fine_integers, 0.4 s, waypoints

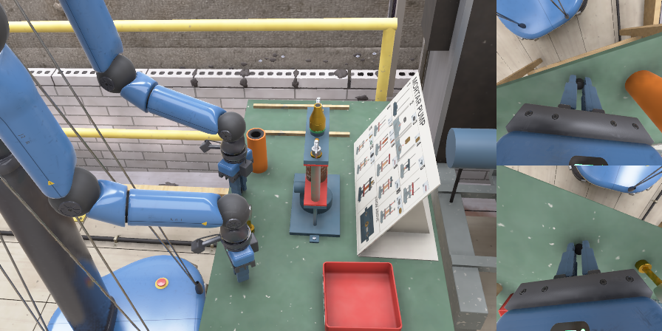R 420 -178 22, 0 0 -100, -37 93 0, 15. L 409 105 22, 0 0 -100, 58 81 0, 15. Base. Camera 521 -893 1048, -6 73 -68, 100 1 -8
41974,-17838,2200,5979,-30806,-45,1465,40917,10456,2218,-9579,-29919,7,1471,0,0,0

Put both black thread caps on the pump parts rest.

42011,-17813,1605,5981,-30817,-42,3365,40920,10478,1599,-9578,-29926,14,3371,-1,-8,-2
